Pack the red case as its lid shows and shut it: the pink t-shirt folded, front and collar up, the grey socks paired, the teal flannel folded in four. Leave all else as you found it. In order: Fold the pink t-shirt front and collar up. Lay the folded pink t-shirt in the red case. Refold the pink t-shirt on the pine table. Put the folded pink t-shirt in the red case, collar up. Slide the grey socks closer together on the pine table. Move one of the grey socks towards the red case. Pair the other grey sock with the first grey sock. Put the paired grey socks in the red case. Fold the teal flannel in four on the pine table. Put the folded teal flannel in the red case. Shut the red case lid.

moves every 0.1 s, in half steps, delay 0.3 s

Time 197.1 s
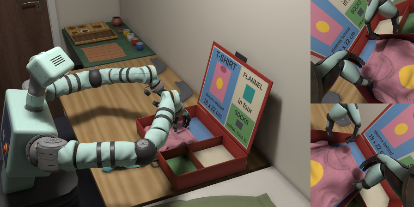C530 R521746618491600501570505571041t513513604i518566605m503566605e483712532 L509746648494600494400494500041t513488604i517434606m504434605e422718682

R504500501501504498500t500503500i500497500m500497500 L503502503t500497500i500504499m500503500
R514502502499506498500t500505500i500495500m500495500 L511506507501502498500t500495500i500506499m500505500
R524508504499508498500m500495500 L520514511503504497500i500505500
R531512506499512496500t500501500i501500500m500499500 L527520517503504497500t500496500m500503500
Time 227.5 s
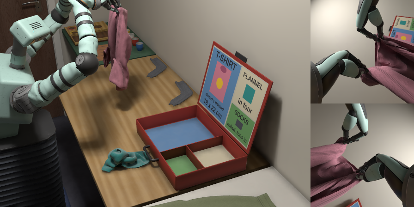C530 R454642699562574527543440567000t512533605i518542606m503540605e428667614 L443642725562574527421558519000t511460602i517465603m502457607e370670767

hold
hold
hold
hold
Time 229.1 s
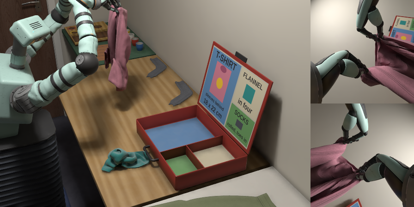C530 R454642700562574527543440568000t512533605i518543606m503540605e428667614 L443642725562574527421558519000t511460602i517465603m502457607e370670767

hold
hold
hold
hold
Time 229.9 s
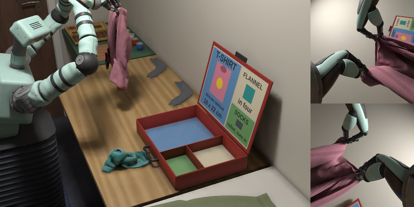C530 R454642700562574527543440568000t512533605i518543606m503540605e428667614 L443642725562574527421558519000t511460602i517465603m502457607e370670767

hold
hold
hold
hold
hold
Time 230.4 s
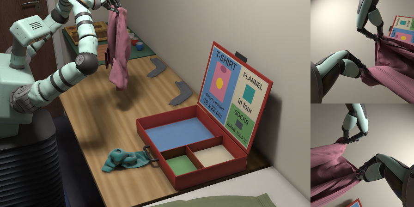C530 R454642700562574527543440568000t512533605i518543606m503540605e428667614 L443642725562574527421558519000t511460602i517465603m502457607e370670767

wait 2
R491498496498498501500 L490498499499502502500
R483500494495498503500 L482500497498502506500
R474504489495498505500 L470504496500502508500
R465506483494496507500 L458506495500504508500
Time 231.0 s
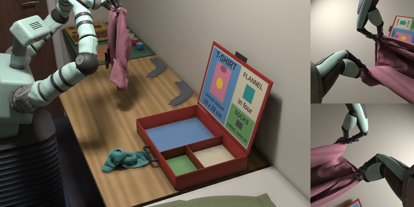C530 R453642699562574527543440568000t512533605i518543606m503540605e428667613 L443642725561574526421558520000t511460602i517465603m502457607e370670768

R457508481492494508500 L450508493497504510500
R452510479492494508500 L446510492499504510500
R450512477492496508500 L444512494499504510500
R450512477491496510500 L442514491497506512500
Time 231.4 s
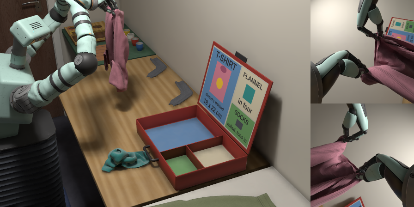C530 R448644697558578525543445571000t512533605i518543606m503540605e426666611 L436644725558578524418554521000t511460602i517465603m502457607e366669770

R452514477491494510500 L445514490497506512500t507469479
R454514478492494508500 L449514491499504512500
R456512478491496510500 L453512490498504514500
R458514479491496510500 L454512488496506514500
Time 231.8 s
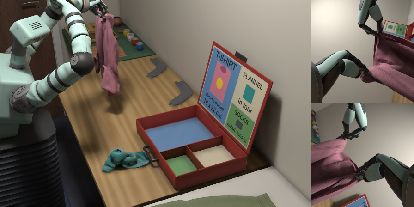C530 R437648692552583522544452576000t512533605i518542606m503540605e424663606 L424648723553582521416548524000t511460602i517465603m502457607e360667774

R456514478493494511500 L452516487496506514500
R455514476493494513500 L452516487498506514500
R453516475493494513500 L450516485498506514500
R455518476493494513500 L450518485496506514500
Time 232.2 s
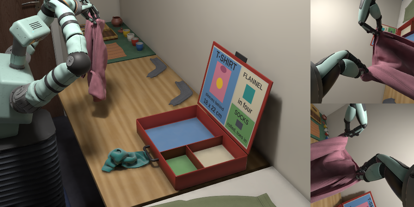C530 R427652687545587519544460581000t512533605i518542606m503540605e422662601 L413652720546587518412541526000t511460602i517465603m502457607e354665777

R457520476491494512500 L454518486496506514500
R460518477493494513500 L456518487496504515500
R466520481493494513500 L461520490496504514500
R473520483493494511500 L469522492498506514500e498508508
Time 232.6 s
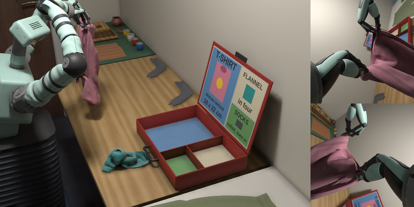C530 R417657681537592516543468585000t512533605i518542606m503540605e419661597 L403657717538591515410532530000t511460602i517465603m502457607e349663779

R480520489493494511500 L479522494498506514500
R487522493493496511500 L486522496496506514500
R495522495494498507500 L492522498
R501524498 L498522501
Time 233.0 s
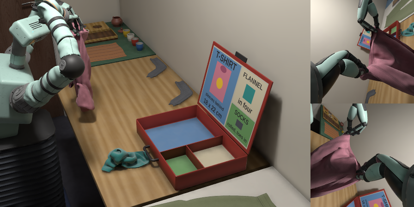C530 R411662677528595513541476588000t512533605i518542606m503540605e418662594 L395662715529595512409524533000t511460602i517465603m502457607e347663780

R502526501 L503524503
R506524502 L507526504
R510524503 L509526504
R512526503 L511524505
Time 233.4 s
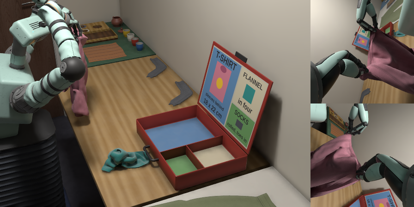C530 R410668677524597510541481589000t512533605i518542606m503540605e419664592 L394668715525596510408520534000t511460602i517465603m502457607e347666782

R515524506501504502500 L515524506499496502500
R520522509501506504500 L520524509497492503500
R528522511501508504500 L526522513498492501500
R533522515499510504500 L533522515498492501500
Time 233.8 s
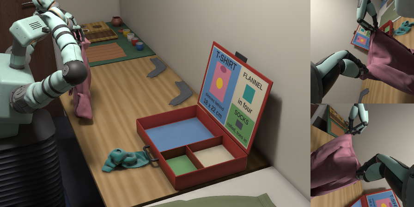C530 R413674677524597510541481589000t512533605i518542606m503540605e421667591 L397674716524597510408520534000t511460602i517465603m502457607e348670784

R539522516499510504500 L539522516497492503500
R543522517501508502500 L543522517495490503500
R543524517501508502500 L543524517496490501500e524530504
R541526517501508502500 L541526517498492499500e526534505
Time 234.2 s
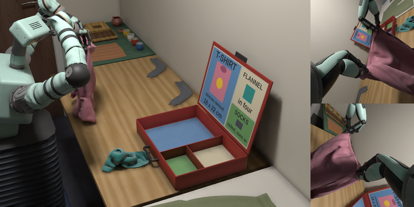C530 R420680680521597508548482586000t512533605i518542606m503540605e424670593 L404680719521597509406518528000t511460602i517465603m502457607e351674785

R537528516501508502500 L539526516498492501500
R535530515501506504500 L535528515497494503500
R537532516499506504500 L535532515499496504500
R537534516499506504500 L537534516499494502500
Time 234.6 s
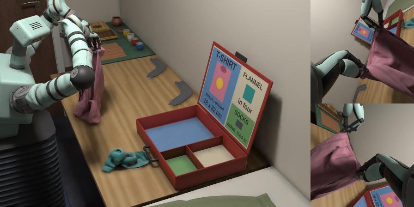C530 R430686685519598508553483583000t512533605i518542606m503540605e428674595 L414686723519598508404517521000t511460602i517465603m502457607e355679786

R537536516499506504500 L539538516498494501500
R537538516499504502500 L537538516497494503500
R537538516499504502500 L537538516497494503500
R535540515499506504500 L538538514498496501500
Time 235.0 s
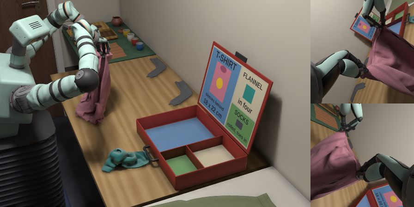C530 R439694688515599506558486580000t512533605i518542606m503540605e431679598 L423694727516599507402515516000t511460602i517465603m502457607e359686786

R537540516501506504500 L537540516499496502500
R537542516501506504500 L537542516499494504500
R538542514499506504500 L537542516497494503500
R537542516499504504500 L539540516498496501500
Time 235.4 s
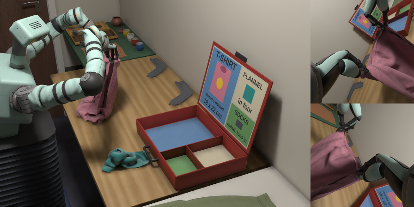C530 R447704692512599505561489578000t512533605i518542606m503540605e434685601 L432704731513599505401512512000t511460602i517465603m502457607e362692786

R541544519499504504500 L541544517497496503500
R545548518498502506500 L543548517497496505500
R549552519498502506500 L549554519498498508500
R550556521497502505500 L553558520498500508500
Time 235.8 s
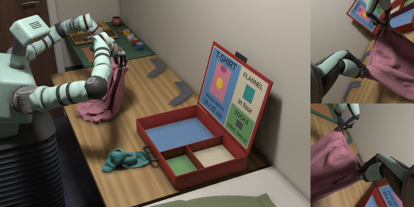C530 R456714696509600504564492576000t512533605i518542606m503540605e437691605 L441714735509599504401509508000t511460602i517465603m502457607e366699785

R552560524496502507500 L552558522497498505500
R552560524498502508500 L552558522497498505500
R548558521498502506500 L549556519497498505500
R544554520498502506500 L545554518498498506500
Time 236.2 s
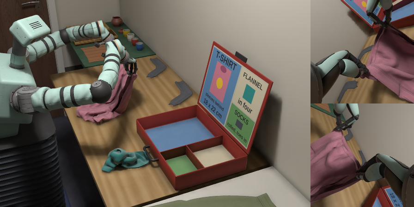C530 R468727700503600501566497575000t512533605i518542606m503540605e440699611 L452727739503600501400502507000t511460602i517465603m502457607e371708782

R539546518498502506500 L539546516498498506500
R531536514499502504500 L532538512497498503500
R522524510499502504500 L523524508497498503500
R513514505 L513512505
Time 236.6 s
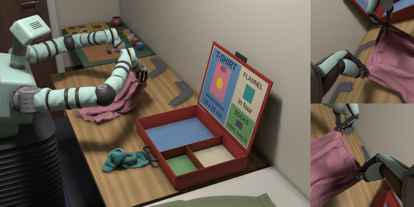C530 R479740705497600499567503574000t512533605i518542606m503540605e441707619 L463740743497600499400497505000t511459602i517465603m502457607e377714776

R504504501500500500500 L506504502500500500500
hold
hold
hold
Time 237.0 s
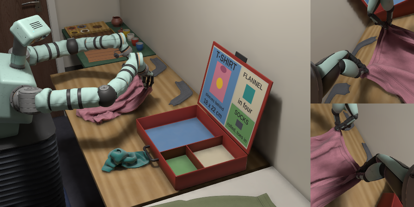C530 R484746707494600498567506574000t512533605i518542606m503540605e441709623 L468746745494600497400494505000t511459602i517465603m502457607e379716773

R498498499
L498496499
hold
L498496499
hold
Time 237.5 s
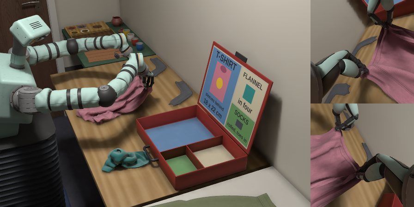C530 R484746707494600498567506574000t512533605i518542606m503540605e441709623 L468746745494600497400494505000t511459602i517465603m502457607e379716773

hold
R506508502498502501500 L505508503499498502500
R515522506497504503500 L514522508499496504500
R527538509498504506500 L524538512498496506500
R532548510498504506500 L531548516498494506500
R530550512497506505500 L529550514498494506500
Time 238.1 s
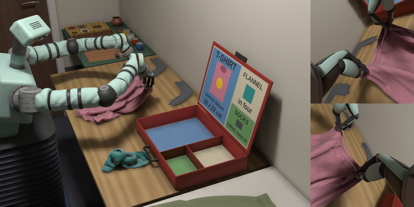C530 R485747708493600497568507573000t512533605i518542606m503540605e441710626 L469747746493600497400493504000t511459602i517465603m502457607e381717771

R526546511497506503500 L526546513499496504500
R519538507498504501500 L518538509499496502500
R512532503498504499500 L511530505502494501500
R508524502501506498500 L505522503502494499500
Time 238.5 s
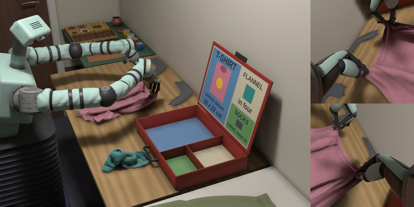C530 R492759710487599495570513570000t512533605i518542606m503540605e439716635 L476758749488599495401488500000t511459602i517465603m502457607e386720763

R504514501 L503516503
R499506502501502498500 L500508500500498500500
hold
hold
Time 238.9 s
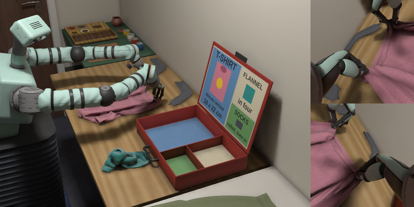C530 R495766711486599495572513568000t512533605i518542606m503540605e438719640 L480765751487599495401487497000t511459602i517465603m502457607e388721758

hold
hold
L494496498
R495496497 L492496498
hold
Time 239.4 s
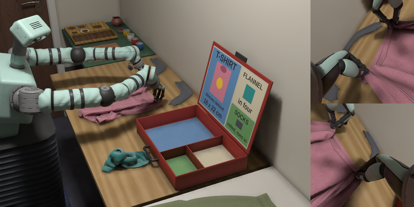C530 R496766712487599495573513567000t512533605i518542606m503540605e438719640 L480766751487599495401487496000t511459602i517465603m502457607e388721757

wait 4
Rt506535479i496476486m501490493 Lt507474483i497516490m502514491
R496494499t503516492i499493496m500503498 Lt504492495i500499499m501500496
Rt501490499i499515501m500518500 L496494499t502517502i501480503m501488498
Rt500481500i499519500m500522501 Lt501527503i501477502m501484499
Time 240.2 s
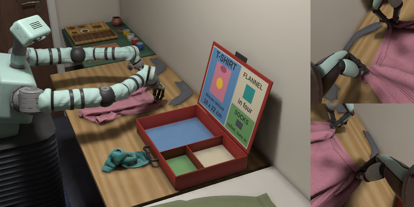C530 R496767712487599495573513567000t512533605i519542606m503540605e438719640 L480766751487599495401487496000t511459602i517465603m503457607e388722758

Rt500478500i499521499m500519500 Lt503529503i500478502m501483500
Rt500487500i499511499m500509500 Lt501515501i499487500
Rt500496500 Lt500505500m500495500
hold
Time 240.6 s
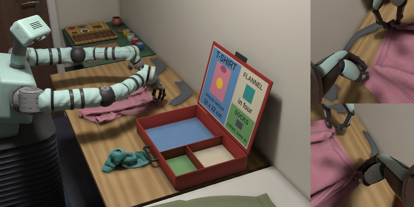C530 R496766712487599495573513567029t513519604i518560606m503561606e438719640 L480766751487599494401487496026t512481605i519443606m504441605e388721758

Ri500499500 Lt500499500
hold
R497496497
R499494498 L496496501
R499494496 L495494503
R499494496 L495492503
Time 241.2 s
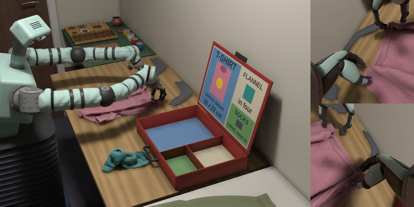C530 R496766712487599495573513567037t513515604i517564605m503564605e438719640 L480766751487599494401487496036t513485605i518437605m504436605e388721758

R499494496 L498494501
R501492498 L498494501
hold
R497496497 L496496501
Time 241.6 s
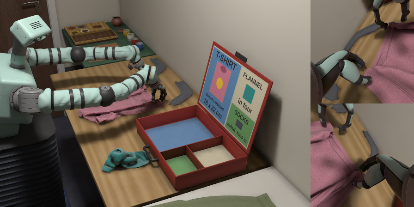C530 R496766711487599495573513567036t513515604i517563605m503564605e438718640 L480766752487599495401487496036t513485605i518437605m504436605e389721757

R497496497
hold
hold
hold
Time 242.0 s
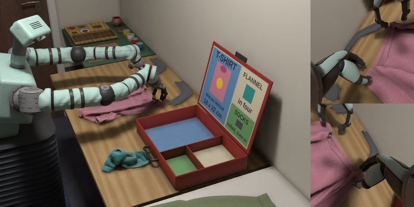C530 R497765711487599495573513567036t513515604i517563605m503564605e438718641 L481765752487599494401487496036t513485605i518437605m504436605e389720756

R491484496499500498500 L488484497502500499500
R486470492499500496500 L483470495503500497500
R481456487500500494500 L474456495503500495500
R475448483500500494500 L470446494503500495500
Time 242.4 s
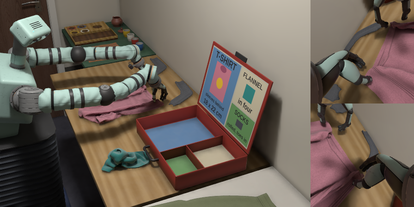C530 R497764711488599495573513567036t513515604i517563605m503564605e438718640 L480764752487599495401487496036t513485605i518437605m504436605e388720758

R472448482499500496500 L469448494503500497500
R470456482499500496500 L465456493504500499500
R466466479 L461466492
R462474478499498502500 L457474489
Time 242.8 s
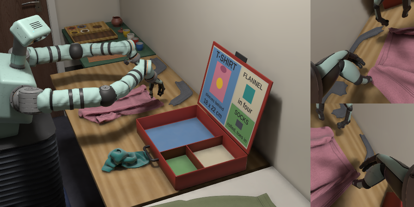C530 R492755708492600494574509567036t513515604i517563605m503564605e440713631 L475755751491600498401491495036t513485605i518437605m504436605e384719767

R455480474497498503500 L450480487499502502500
R448480470497498503500 L441482487499502504500
R441480466 L434480485
R435480463499498504500 L426480481499502504500
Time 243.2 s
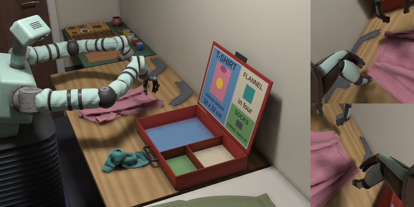C530 R484749703494600493573509567036t513515604i517563605m503564605e441710622 L466749749491600500400491496036t513485605i518437605m504436605e378717775

R430482461497498505500 L423484478498502506500
R426484460e493476455 L421484477
R426486458497500503500 L419484479498500506500
R426484458 L417486478
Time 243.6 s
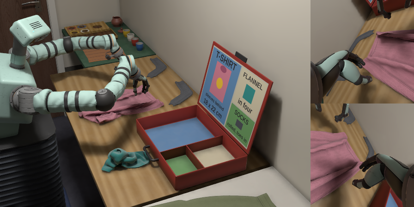C530 R471746695492599492572511568036t513515604i517563605m503564605e441707610 L450746745489599500401489497036t513485605i518437605m504436605e370716783

R426486458497498505500 L417486476499502504500
R426488458 L419486477498502506500
R431488462 L424488480
R435488465497498503500 L428490481499502504500
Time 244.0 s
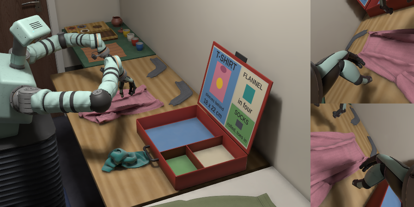C530 R455743686491599491572513568036t513515604i517563605m503564605e438701599 L432743740488599500401488497036t513485605i518437605m504436605e361712790

R440488468497498505500 L435490481499502504500
R445490471 L440490482498500506500
R455492476 L450492485
R462494480497500503500 L460494488501502504500
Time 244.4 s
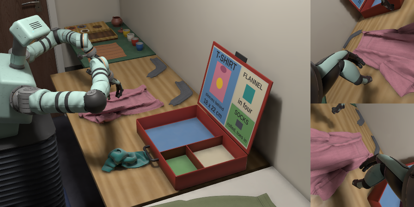C530 R440741678490599490571515569036t513515604i517563605m503564605e435697592 L417742736486599500401486499036t513485605i518437605m504436605e354707794

R473494485 L471494492
R484496492 L483496495
L490496497
R496496499
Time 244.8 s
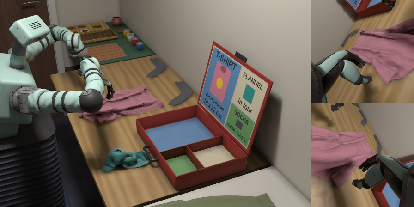C530 R432741673488599488571517569036t513515604i517563605m503564605e433695588 L408741733484599500401484499036t513485605i518437605m504436605e351703795

hold
hold
hold
hold
R500498500 L501498498
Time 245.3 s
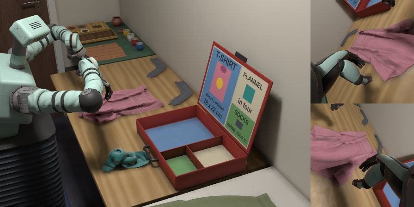C530 R431740673488599488571517569036t513515604i517563605m503564605e433694588 L407741733483599500401483499036t513485605i518437605m504436605e351703795

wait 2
R498498499500498500500
hold
R498496499
R496500501t500498500i500502500m500502500 L499500498t500502500i500498500m500498500
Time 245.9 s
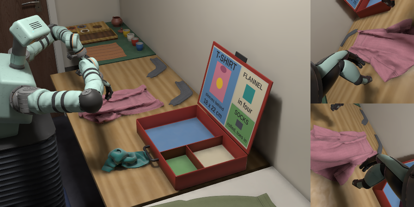C530 R431741673488598488570517569036t513515604i517563605m503564605e433694588 L407741733483599500401483499036t513485605i518437605m504436605e351703795

R494506500 L495506495500502500500
R490516499 L490518489498506499500
R485526500501498498500 L486530482499508498500
R481534501 L483538477501508498500
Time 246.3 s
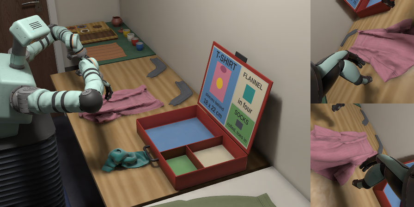C530 R431742673488599488570517569039t513514604i517565605m503565605e433695588 L407742732483599500401483500038t513486605i518435605m504435605e351704795

R479540501 L482542475501506498500
R479542501502498501500 L482546475501508498500
R481542501 L483546477499508498500
R484540500501498498500 L484544481499508498500
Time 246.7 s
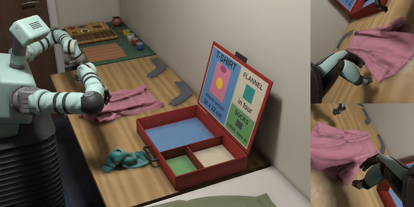C530 R428749673489599488570517570040t513513604i517565605m503566605e434699589 L404750728484599501401484505040t513487605i518435605m504434605e353709795

R488536499501498498500 L487538486501508498500
R492532500502498499500 L492530492501506496500
R494528498505498497500 L495526497500504494500
R496524499506500493500 L499522498498500493500
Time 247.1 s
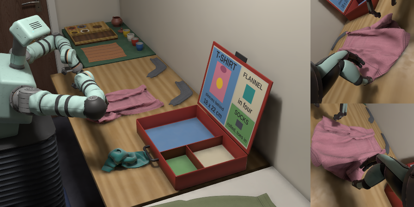C530 R425759673489599489568516571040t513513604i517565605m503566605e436705590 L401760724486599502402486512040t513487605i518435605m504434605e354717794

R498524499506500493500 L498522499498500491500
R497524497508500494500 L496522499500500492500
R497522497508500494500 L496518499500500492500
R496520501506498493500e496552493 L498516499498500491500
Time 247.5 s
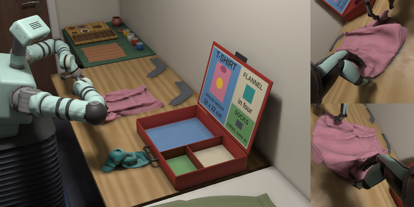C530 R424765674493599492568511572040t513513604i517565605m503566605e435711590 L401766724491600501401491513040t513487605i518435605m504434605e351724795

R495516503506498493500e487600488 L498514499498500493500
R496512501506500493500e471630486 L498510499500500494500e488528499
R499506498505502495500e457636491 L498504499500500494500e486532496
R501506496503502497500e459606498 L498504499e488524497
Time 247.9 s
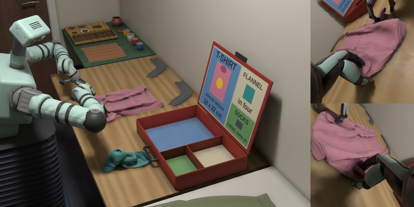C530 R424770674497600497568504573040t513513604i517565605m503566605e434723587 L401771724497600500401497513040t513487605i518435605m504435605e348729795

R501504496e477554500 Le496514499
R501504498 Li500499500
L498502499m500499500
Ri500501501 Lm500499501
